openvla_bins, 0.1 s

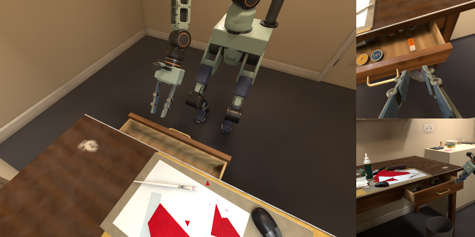R -78 -34 719, -30 91 27, -88 -37 29, 35. Camera 638, 0 -63 -78

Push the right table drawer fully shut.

128 136 139 127 128 130 65
